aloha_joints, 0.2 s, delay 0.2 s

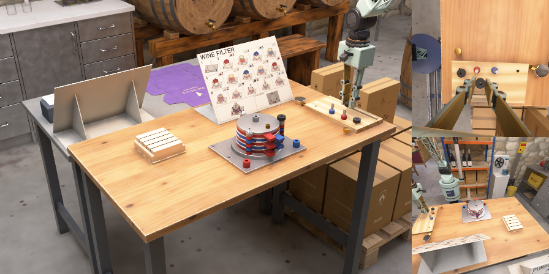R joints 11 29 112 0 38 85, 706 -135 68, 1 0 -100, 99 -11 1, 30. Torso joints 40. Camera -432 1355 899, 72 -49 -48, -57 -82 -2
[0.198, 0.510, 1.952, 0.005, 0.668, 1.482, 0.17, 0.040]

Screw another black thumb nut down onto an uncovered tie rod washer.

[0.128, 0.493, 1.922, -0.002, 0.724, 1.060, 0.11, 0.040]
